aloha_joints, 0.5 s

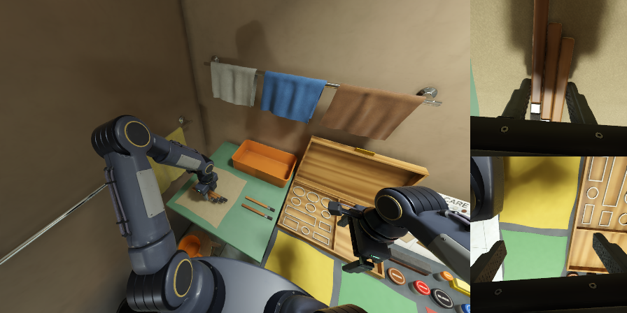R joints -21 -15 -9 128 -23 73 -66, 260 -241 252, 0 0 -100, 100 -7 0, 110. L joints 14 37 7 110 -42 38 -79, 430 257 37, 0 0 -100, 96 -26 0, 43. Torso joints 579. Base. Head 15 45. Camera 50 21 736, 68 18 -71, 26 -97 0
[0.246, 0.644, 0.123, 1.921, -0.728, 0.660, -1.385, 0.39, -0.365, -0.266, -0.165, 2.226, -0.400, 1.275, -1.158, 1.00, 0.579, 0.000, 0.000, 0.000, 0.260, 0.787]

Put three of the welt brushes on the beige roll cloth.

[0.258, 0.696, 0.095, 1.909, -0.760, 0.612, -1.376, 0.36, -0.365, -0.266, -0.165, 2.226, -0.400, 1.275, -1.158, 1.00, 0.579, 0.000, 0.000, 0.000, 0.263, 0.786]
